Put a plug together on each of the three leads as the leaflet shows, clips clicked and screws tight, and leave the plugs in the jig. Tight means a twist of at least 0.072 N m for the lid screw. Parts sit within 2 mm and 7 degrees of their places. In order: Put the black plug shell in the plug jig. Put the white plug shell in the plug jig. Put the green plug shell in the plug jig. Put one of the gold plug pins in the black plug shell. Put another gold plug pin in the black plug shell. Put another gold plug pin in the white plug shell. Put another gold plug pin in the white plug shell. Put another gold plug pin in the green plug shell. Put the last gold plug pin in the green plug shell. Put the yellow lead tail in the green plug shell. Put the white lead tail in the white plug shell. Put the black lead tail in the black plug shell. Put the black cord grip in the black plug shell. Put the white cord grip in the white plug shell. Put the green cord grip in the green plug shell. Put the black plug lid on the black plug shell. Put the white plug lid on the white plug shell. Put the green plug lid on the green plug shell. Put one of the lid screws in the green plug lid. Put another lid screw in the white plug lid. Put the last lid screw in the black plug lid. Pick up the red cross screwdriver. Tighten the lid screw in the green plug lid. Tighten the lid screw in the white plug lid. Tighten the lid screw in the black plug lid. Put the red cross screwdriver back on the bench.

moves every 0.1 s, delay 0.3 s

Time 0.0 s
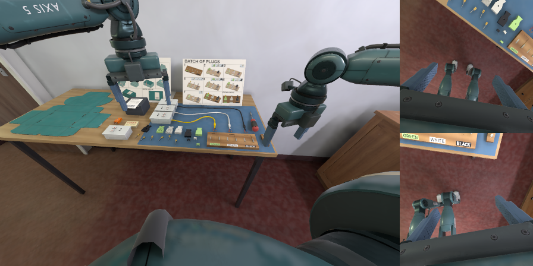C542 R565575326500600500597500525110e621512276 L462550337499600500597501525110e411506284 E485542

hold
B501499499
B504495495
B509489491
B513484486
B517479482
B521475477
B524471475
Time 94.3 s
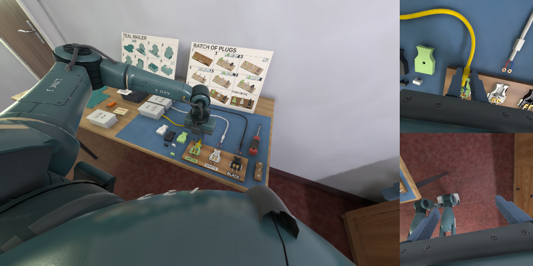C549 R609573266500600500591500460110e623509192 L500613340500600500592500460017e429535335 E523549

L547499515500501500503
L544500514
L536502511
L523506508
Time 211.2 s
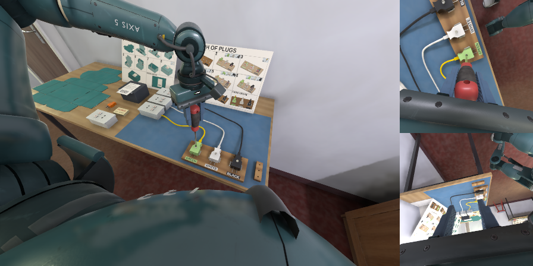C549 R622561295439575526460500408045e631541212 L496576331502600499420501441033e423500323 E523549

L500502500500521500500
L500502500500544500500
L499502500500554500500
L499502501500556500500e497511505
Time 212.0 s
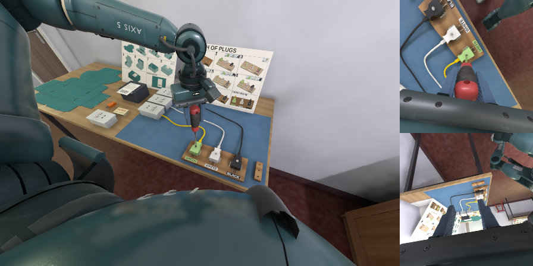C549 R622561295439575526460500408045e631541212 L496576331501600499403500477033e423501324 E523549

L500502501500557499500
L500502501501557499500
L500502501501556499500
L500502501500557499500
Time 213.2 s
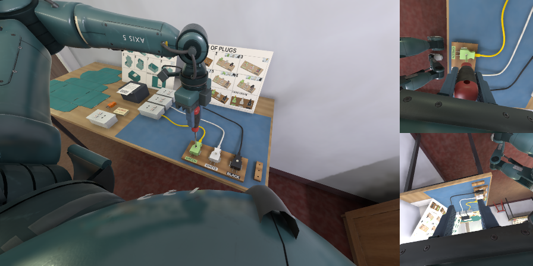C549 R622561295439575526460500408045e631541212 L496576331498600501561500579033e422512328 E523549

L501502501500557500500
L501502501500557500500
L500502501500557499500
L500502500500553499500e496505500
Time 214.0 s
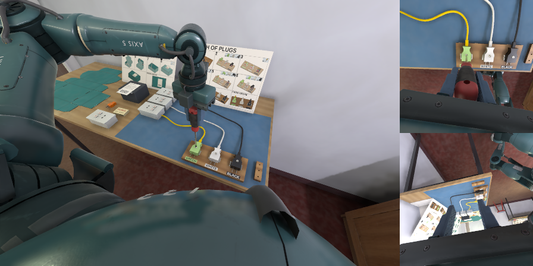C549 R622561295439575526460500408045e631541212 L496576331500600501578501438033e421517329 E523549

L500502501500500500500
L500501501499495500500
L500500501499489500500
L500498501500482500500
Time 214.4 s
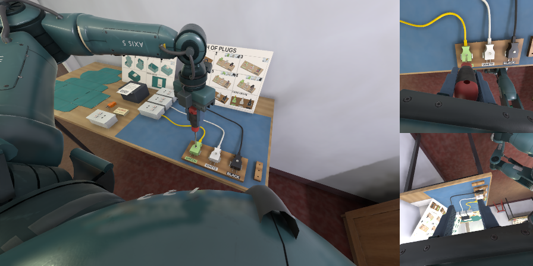C549 R622561295439575526460500408045e631541212 L496576331500600502575501434033e421517329 E523549

L500497500500474500500
L500498500500462500500
L499499500500451500500e500494498
L499500500500444500500
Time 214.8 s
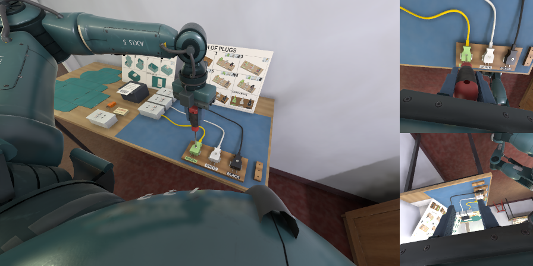C549 R622561295439575526460500408045e631541212 L496576331500600501587500451033e421517329 E523549

L499500500500442500500
L499500499500443500500e499491497
L500499499500443500500
L500499499500444500500
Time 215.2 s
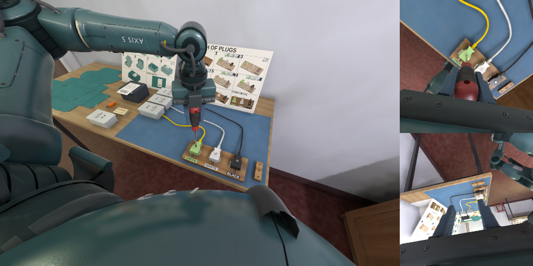C549 R622561295439575526460500408045e631541212 L496575331499600501598500522033e421515329 E523549

L500500500500443500500e500494498
L500500500500443499500
L500499499500443499500e499491496
L500500499499443500500
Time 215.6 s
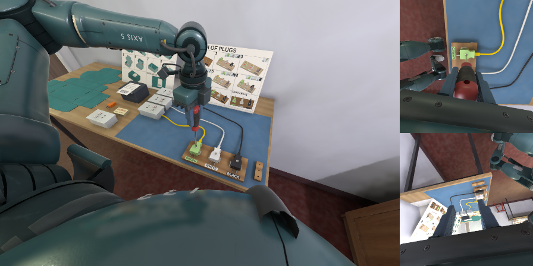C549 R622561295439575526460500408045e631541212 L496575331499600500549500587033e421512328 E523549

L500500499499443500500
L501500500500443500500e502490497
L501499499500443500500
L501500499500444500500
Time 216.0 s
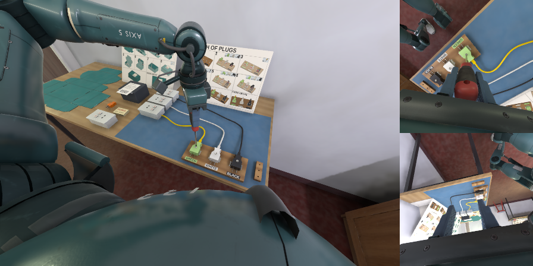C549 R622561295439575526460500408045e631541212 L496575331500600499468501595033e421509327 E523549

L500500500500443500500e503490495
L500500500499443500500
L501499500499443500500
L501499501500443500500e505487495
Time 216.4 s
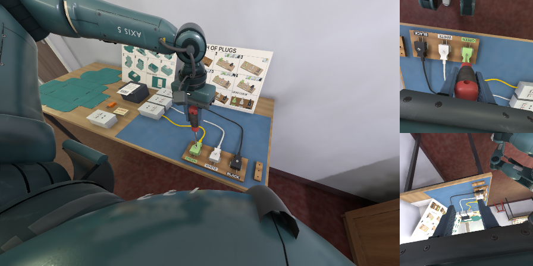C549 R622561295439575526460500408045e631541212 L496576330500600500408500540033e422506325 E523549

L500500500500443500500
L500502500500443500500
L500504501499447500500
L500503501499466500500e505492497
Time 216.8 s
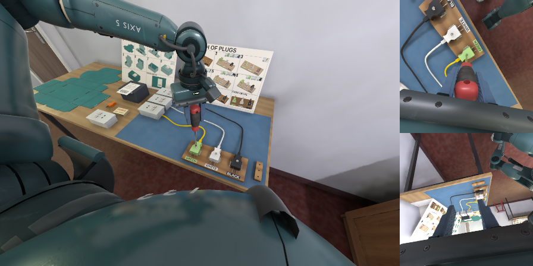C549 R622561295439575526460500408045e631541212 L496575330501600500409501458033e423501323 E523549

L500502500500491500500
L500502499501521500500
L500502500501544500500
L500502500500555500500
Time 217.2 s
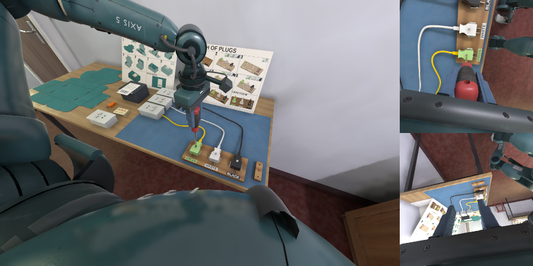C549 R622561295439575526460500408045e631541212 L496576331501600500449500414033e425497321 E523549

L499502501500556500500
L499502500501557500500e496511504
L499502500501557500500
L499502501501557500500
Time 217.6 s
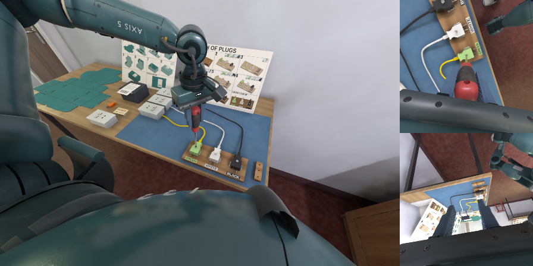C549 R622561295439575526460500408045e631541212 L496576330500600500409500458033e424500323 E523549

L499502501500557499500e497510504
L499502501500556499500
L500502501501557499500
L500502501501557500500
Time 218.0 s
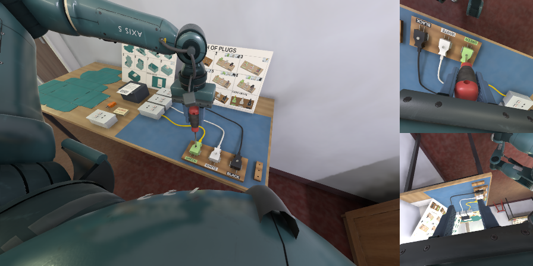C549 R622561295439575526460500408045e631541212 L496576330500600499408500538033e423504325 E523549

L500502501500557499500e497508502
L500502502500557499500
L500502501500557499500
L500502501501557499500
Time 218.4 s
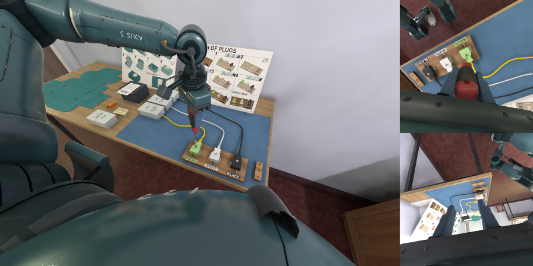C549 R622561295439575526460500408045e631541212 L496576330499600500465500594033e422508327 E523549

L501502501501557499500e498507502
L501502501500557499500
L501502501500557499500
L501502501500557499500e498508502
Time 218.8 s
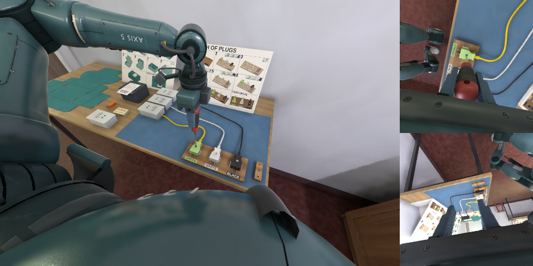C549 R622561295439575526460500408045e631541212 L495576331499600500544500590033e421512328 E523549

L501502501500557499500
L501502500500557499500
L501502500500557499500e499506501
L501502500500558499500
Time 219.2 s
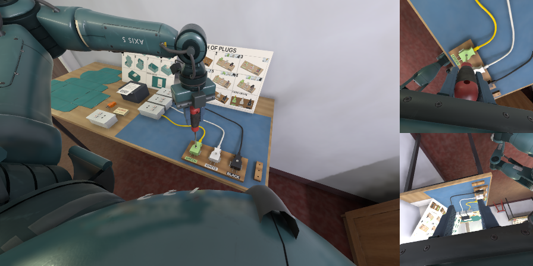C549 R622561295439575526460500408045e631541212 L496576331499600500596501529033e421514329 E523549

L501502500500553500500
L500502500500535500500
L500502500
hold
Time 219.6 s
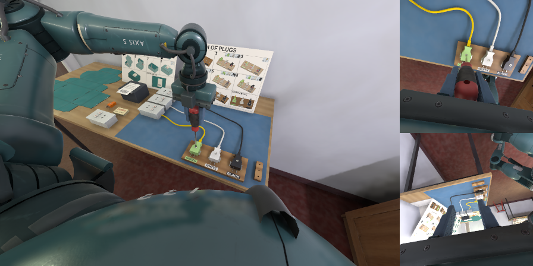C549 R622561295439575526460500408045e631541212 L496576331500600501587501451033e421516329 E523549

hold
L499501500500496500500
L499499500500491499500
L499497500500492500500
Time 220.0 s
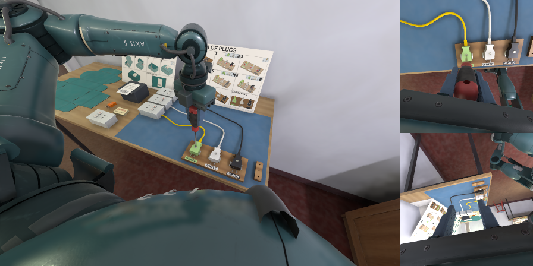C549 R622561295439575526460500408045e631541212 L496576331500600501575501434033e421518330 E523549

L500496499501494500500
L500497499501488500500e501495499
L500499500500478500500
L500501500499463500500
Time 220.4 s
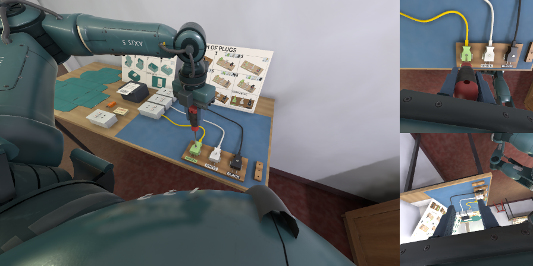C549 R622561295439575526460500408045e631541212 L496575331500600501582500442033e420518329 E523549

L500501500499450500500e501493498
L500500500500444500500
L500500500500443500500
L500500500500444500500e501492498
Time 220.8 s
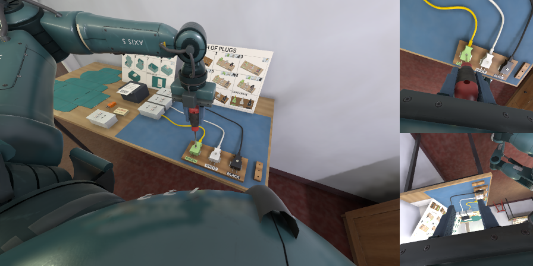C549 R622561295439575526460500408045e631541212 L496576331500600501598501480033e421516329 E523549

L499500500500443500500
L500499500500443500500
L500500499499443500500e501493498
L500500500500443500500
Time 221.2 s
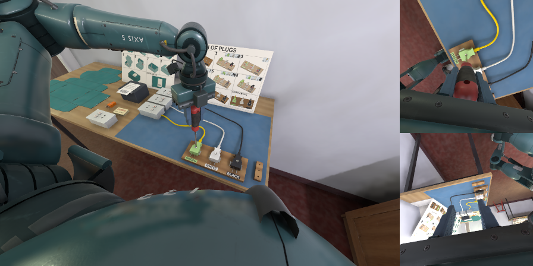C549 R622561295439575526460500408045e631541212 L496575331499600501580500559033e421513328 E523549

L500499500500443500500
L500500499500443500500e499491496
L500500499500444500500
L500500499500443500500
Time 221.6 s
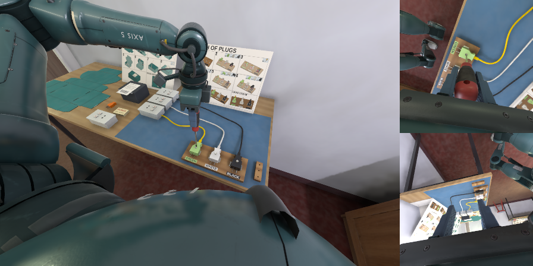C549 R622561295439575526460500408045e631541212 L496576331499600500509500600033e422510327 E523549

L500500500499443500500e501491496
L500500500499442500500
L501499500500443500500
L501499500500444500500e502489495
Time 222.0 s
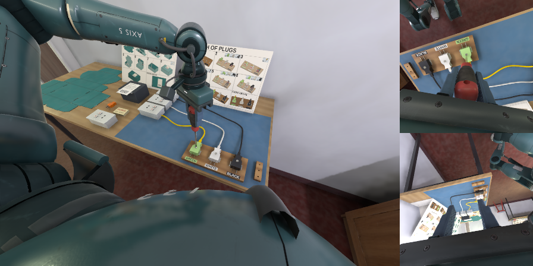C549 R622561295439575526460500408045e631541212 L496576330500600499433500574033e422507326 E523549

L500500500500443500500
L500500500500443500500
L500500500499443500500
L500502500499443500500e502497499
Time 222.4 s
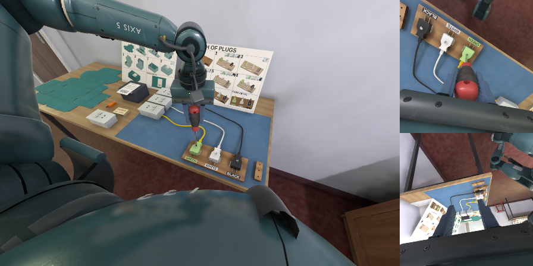C549 R622561295439575526460500408045e631541212 L496575331501600499400501499033e423502324 E523549

L500503500500447500500
L500503500500467500500
L500502500500491500500
L500502501500521500500
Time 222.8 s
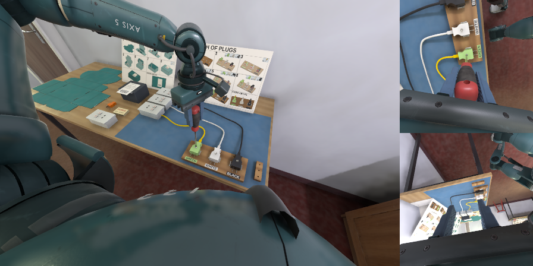C549 R622561295439575526460500408045e631541212 L496576331501600500434501425033e423499323 E523549

L500502501500544500500
L499502500500555500500
L500502500501558500500
L500502500501558500500e498511505
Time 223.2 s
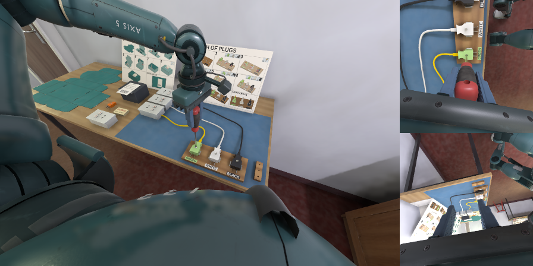C549 R622561295439575526460500408045e631541212 L496576331501600500432501426033e423499323 E523549

L500502501500559500500
L499502501500558499500e498509503
L499502501501558499500
L500502500501558499500
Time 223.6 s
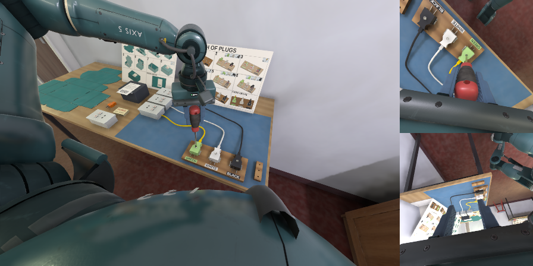C549 R622561295439575526460500408045e631541212 L496576330500600499400500500033e422505325 E523549

L500502501501559499500
L500502501500559499500e499507503
L500502501500559499500
L501502501501559499500
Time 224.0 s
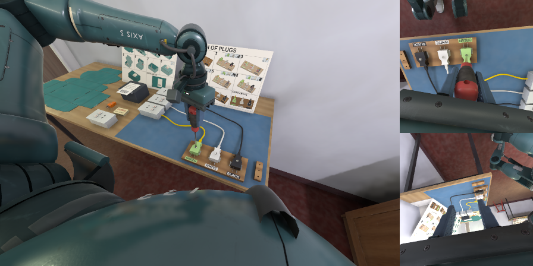C549 R622561295439575526460500408045e631541212 L496576331499600499432500574033e422508327 E523549

L501502501501558499500
L500502501500559499500e498506501
L500502501500555499500
L501502500500536499500
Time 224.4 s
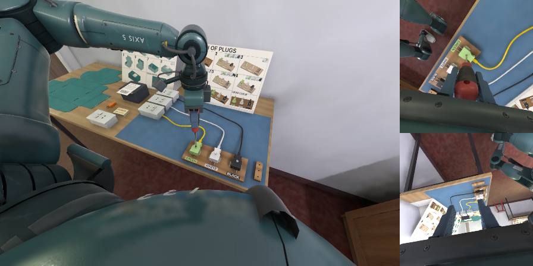C549 R622561295439575526460500408045e631541212 L496576331499600500510501600033e422512328 E523549

hold
hold
hold
L500502500500500499500
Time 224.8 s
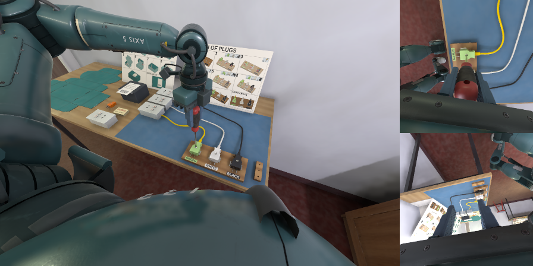C549 R622561295439575526460500408045e631541212 L496576331499600500565501576033e421514328 E523549

L500502500500498499500
L500501500500496500500
L501501500500495500500
L500501500500495500500
L500501500501496500500
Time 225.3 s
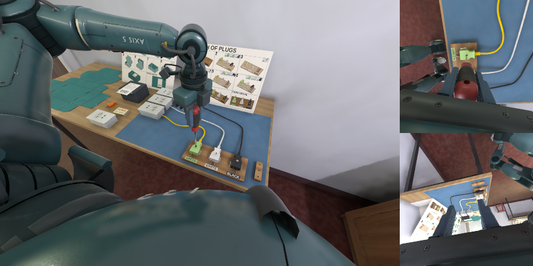C549 R622561295439575526460500408045e631541212 L496576331499600500563501577033e421514328 E523549

hold
L500500500500499500500
L501495500500499500500
L502490499500497500500
